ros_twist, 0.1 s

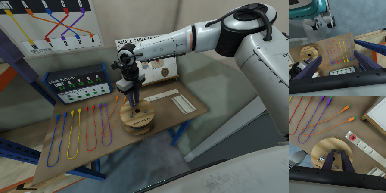R 490 -62 118, 0 0 -100, 57 -82 0, 27. L 379 231 405, 0 0 -100, 0 100 0, 128. Base. Camera 147 -22 518, 67 -19 -72, -28 -96 0

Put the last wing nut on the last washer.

right_twist: {linear: {x: 0.000, y: 0.000, z: 0.000}, angular: {x: 0.01, y: 0.01, z: -2.19}}
right_gripper: {position: 0.016}
left_twist: {linear: {x: 0.000, y: 0.000, z: 0.000}, angular: {x: 0.00, y: 0.00, z: 0.00}}
left_gripper: {position: 0.128}
cmd_vel: {linear: {x: 0.000, y: 0.000}, angular: {z: 0.00}}
